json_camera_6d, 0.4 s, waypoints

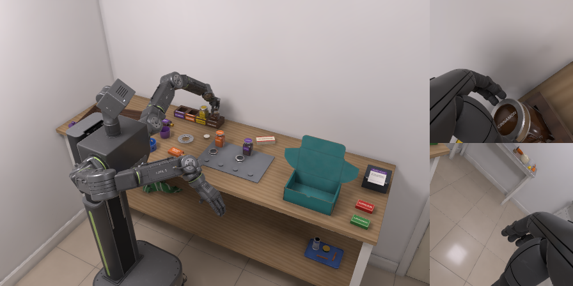R -10 239 1432, 2 81 59, 87 28 -41, 81, tips 13 -10 103, 18 89 104, 3 90 105, -11 90 102, -24 88 86. L 1 -210 2388, 2 81 58, -39 54 -75, 59, tips 13 -4 105, 20 -75 106, 5 -75 106, -8 -33 52, -18 -33 47. Base. Camera 1348, -2 -81 -59
{"right": {"position": [-0.010, 0.239, 1.432], "rotation": [0.498, -0.517, 0.696, 0.867, 0.280, -0.412], "gripper": 0.081, "thumb": [0.013, -0.010, 0.103], "index": [0.018, 0.089, 0.104], "middle": [0.003, 0.090, 0.105], "ring": [-0.011, 0.090, 0.102], "little": [-0.024, 0.088, 0.086]}, "left": {"position": [0.001, -0.210, 2.388], "rotation": [0.921, 0.215, -0.325, -0.390, 0.540, -0.746], "gripper": 0.059, "thumb": [0.013, -0.004, 0.105], "index": [0.020, -0.075, 0.106], "middle": [0.005, -0.075, 0.106], "ring": [-0.008, -0.033, 0.052], "little": [-0.018, -0.033, 0.047]}, "base": [0.000, 0.000, 0.000]}

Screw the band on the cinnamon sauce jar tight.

{"right": {"position": [-0.011, 0.239, 1.432], "rotation": [0.498, -0.517, 0.696, 0.867, 0.280, -0.412], "gripper": 0.081, "thumb": [0.013, -0.010, 0.103], "index": [0.018, 0.089, 0.104], "middle": [0.003, 0.090, 0.105], "ring": [-0.011, 0.090, 0.102], "little": [-0.024, 0.088, 0.086]}, "left": {"position": [-0.001, -0.209, 2.390], "rotation": [0.917, -0.250, 0.309, 0.397, 0.536, -0.745], "gripper": 0.057, "thumb": [0.013, -0.005, 0.105], "index": [0.020, -0.075, 0.106], "middle": [0.005, -0.073, 0.106], "ring": [-0.008, -0.033, 0.055], "little": [-0.017, -0.033, 0.050]}, "base": [0.000, 0.000, 0.000]}
